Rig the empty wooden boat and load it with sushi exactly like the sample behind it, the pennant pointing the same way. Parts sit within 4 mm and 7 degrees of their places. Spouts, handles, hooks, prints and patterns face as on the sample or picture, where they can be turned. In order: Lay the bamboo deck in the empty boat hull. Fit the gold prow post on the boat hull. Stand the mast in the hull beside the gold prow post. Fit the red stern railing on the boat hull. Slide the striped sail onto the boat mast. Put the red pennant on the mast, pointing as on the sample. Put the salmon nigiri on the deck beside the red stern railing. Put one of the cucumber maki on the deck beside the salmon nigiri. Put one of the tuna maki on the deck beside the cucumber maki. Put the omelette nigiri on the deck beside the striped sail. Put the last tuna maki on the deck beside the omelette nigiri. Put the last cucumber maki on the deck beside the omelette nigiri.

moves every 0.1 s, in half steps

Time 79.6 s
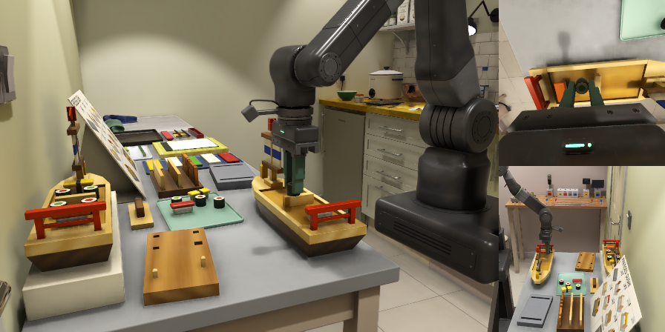C514 R521559436499600501466499594024e581430451

R513514501
R504504500
hold
hold
R501516503
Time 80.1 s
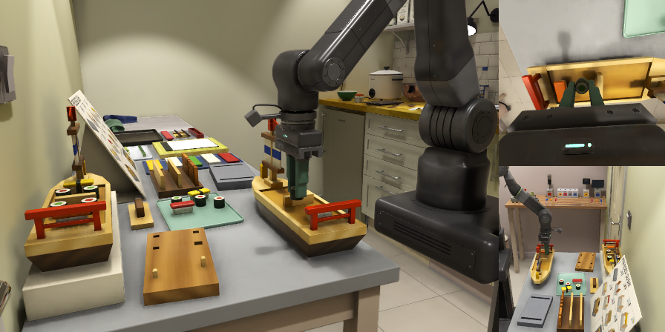C514 R522560436500600500466499594024e580431450

R501532503
R501536503
R501526503500500500507
R502514504
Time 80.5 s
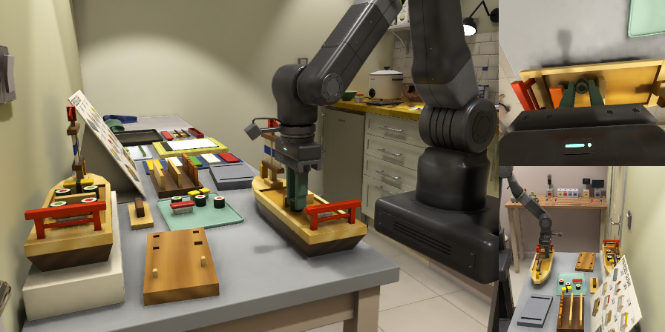C514 R522567436500600501466499594024e575433447

hold
hold
hold
hold
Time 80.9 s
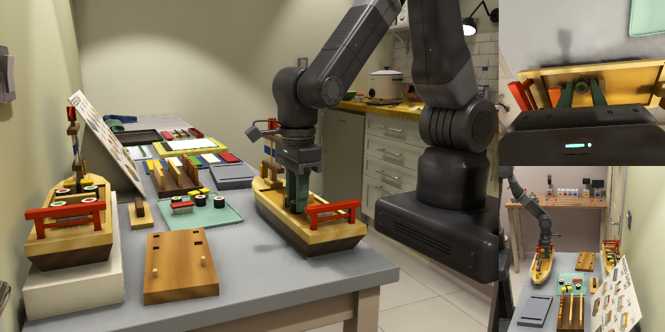C514 R522567436500600501466499594031e575433447

R500474500
R495454504500502500500
R473458526500514500500
R445476549500524500504
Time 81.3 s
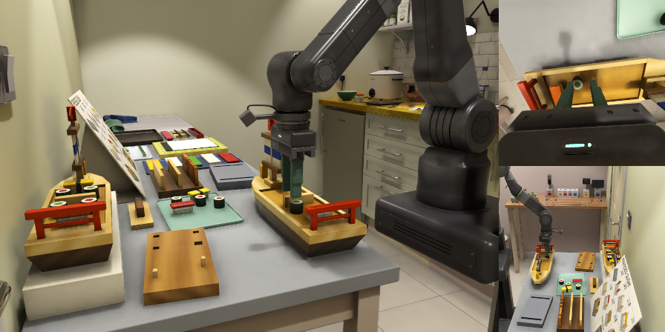C514 R518560440500600501472499596031e578431450

R425496562500530500500
R419508568500534500500
R418514570500536500500
R419516568499534502500
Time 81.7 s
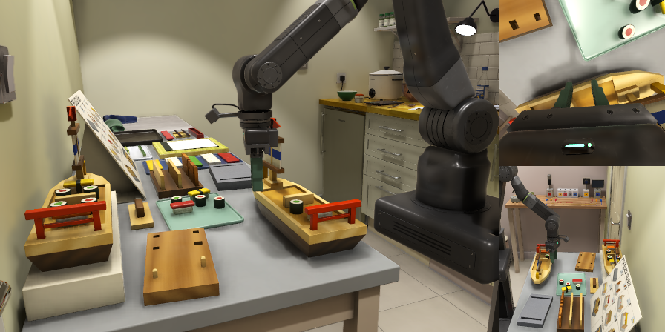C514 R500562454500600500497500600035e566436455

R419516568499534502500
R419516568502534501500
R419516568502534501500
R420516567502534501500
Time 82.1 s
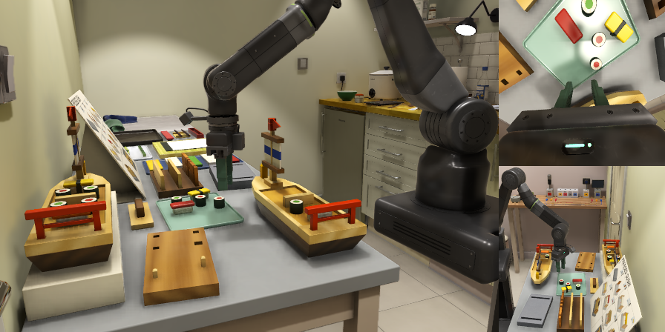C514 R482566469500600500522500597035e552443460

R422518568500534500500
R426522561499532502500
R447524545501522503500
R471522525502512501500
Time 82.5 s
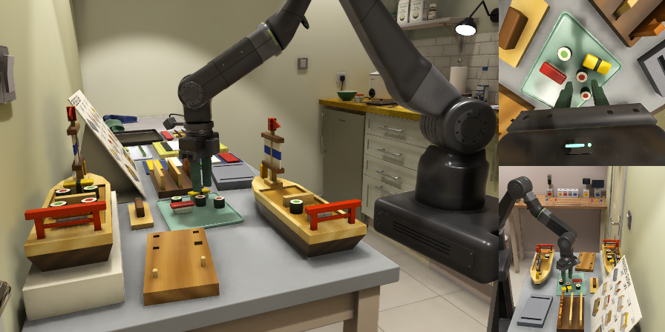C514 R469571480500600500541500591035e540452466

R489512510
hold
hold
hold
